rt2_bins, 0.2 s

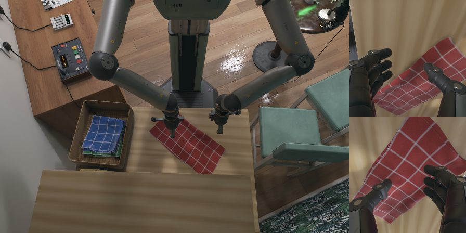R 464 -83 834, 6 0 -100, -99 -9 -6, 56, tips 0 -38 145, 23 36 147, 0 36 146, -23 36 147. L 440 149 836, 6 1 -100, 100 7 6, 57, tips 0 38 145, 23 -36 147, 0 -37 146, -23 -36 146. Base. Camera 871 -33 2008, -38 -3 -93, -2 100 -3

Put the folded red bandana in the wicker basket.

0 144 128 128 127 130 155 141 128 128 128 128 128 128 128 128 128 128 128 128 127 118 128 127 130 156 141 128 128 128 128 128 128 128 128 128 128 128 128 128 128 128
